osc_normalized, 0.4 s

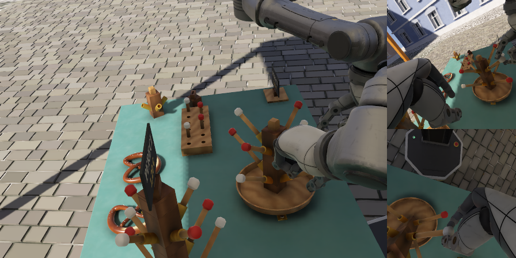R 431 35 257, 64 -37 -67, -54 40 -74, 6, tips 16 34 134, 17 64 135, 7 48 68, -11 47 60. L 579 207 322, -8 -29 -96, -27 93 -26, 12, tips 15 -31 134, 16 -71 136, 7 -47 80, -11 -44 71. Base. Camera 835 669 772, -15 -83 -54, -96 26 -13

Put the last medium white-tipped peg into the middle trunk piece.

[0.016, -0.024, -0.023, -0.006, 0.005, 0.000, 1.00, 0.000, 0.000, 0.000, 0.000, 0.000, 0.000, 0.000, 0.000, 0.000, 0.000, 0.000, 0.000, 0.000, 0.000, 0.000, 0.000, 0.000, 0.000, 0.77, 0.000, 0.000, 0.000, 0.000, 0.000, 0.000, 0.000, 0.000, 0.000, 0.000, 0.000, 0.000, 0.000, 0.000, 0.000]
